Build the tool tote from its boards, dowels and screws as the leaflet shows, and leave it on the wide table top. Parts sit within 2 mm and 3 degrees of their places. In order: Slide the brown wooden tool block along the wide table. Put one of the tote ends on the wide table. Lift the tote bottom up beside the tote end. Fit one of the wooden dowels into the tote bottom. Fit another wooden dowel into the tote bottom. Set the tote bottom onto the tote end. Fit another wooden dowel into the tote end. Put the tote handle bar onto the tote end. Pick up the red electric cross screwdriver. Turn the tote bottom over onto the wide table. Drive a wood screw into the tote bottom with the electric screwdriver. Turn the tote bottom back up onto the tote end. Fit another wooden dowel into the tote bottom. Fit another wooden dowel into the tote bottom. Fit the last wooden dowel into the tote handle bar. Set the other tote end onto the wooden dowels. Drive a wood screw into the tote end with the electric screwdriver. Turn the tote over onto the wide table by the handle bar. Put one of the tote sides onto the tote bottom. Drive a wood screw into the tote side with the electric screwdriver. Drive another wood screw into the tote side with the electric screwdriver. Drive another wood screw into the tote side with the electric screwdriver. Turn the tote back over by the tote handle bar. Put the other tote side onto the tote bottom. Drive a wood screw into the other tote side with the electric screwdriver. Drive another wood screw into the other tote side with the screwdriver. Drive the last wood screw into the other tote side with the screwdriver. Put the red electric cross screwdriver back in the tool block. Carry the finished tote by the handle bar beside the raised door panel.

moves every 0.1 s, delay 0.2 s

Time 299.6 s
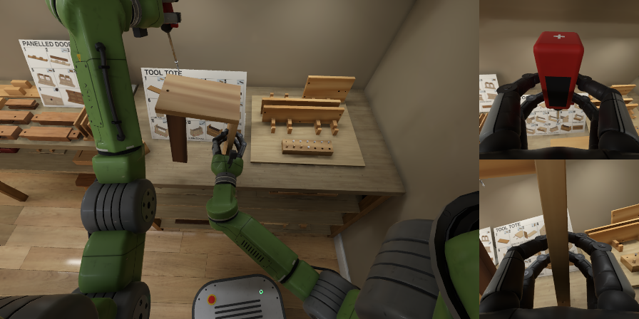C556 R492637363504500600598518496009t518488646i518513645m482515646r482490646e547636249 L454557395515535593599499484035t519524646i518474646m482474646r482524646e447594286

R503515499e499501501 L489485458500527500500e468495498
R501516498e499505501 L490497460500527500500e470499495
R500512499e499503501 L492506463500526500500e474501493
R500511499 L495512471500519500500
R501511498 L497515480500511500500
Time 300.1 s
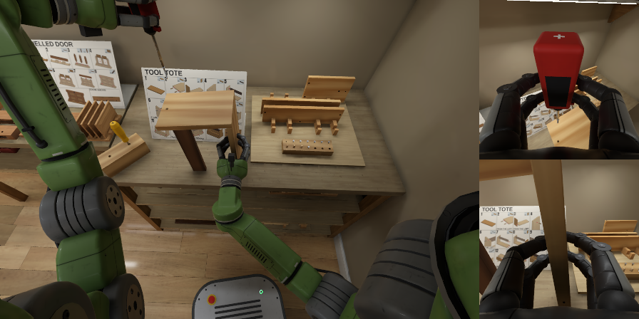C556 R495643363505500600600498495009t518488646i518513645m482515646r482490646e549635248 L450550376553534578583499444035t519524646i518474646m482474646r482524646e434591284

R502509498 L500519489499506500500
L501518495
L501511499
L500503499500500500500
hold
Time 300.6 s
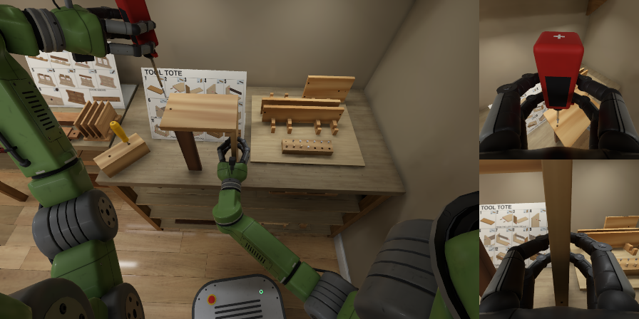C556 R495647364505500600600501495009t518489645i518514645m482514646r482489646e548636249 L449559369564534569574499432035t519524646i518474646m482474646r482524646e429596280

L501499498
hold
hold
hold
L502509499500500501500
L503519499t499464482i501552467m501551468r501451470
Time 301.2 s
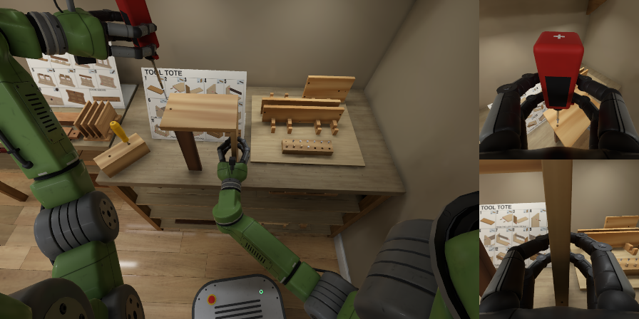C556 R495647364505500600600501495009t518489645i518514645m482514646r482489646e548636249 L449560369564534569574499433035t519524646i518474646m482474646r482524646e429597280

L503521499
L502515499
L501512498
L500510498
L500508497
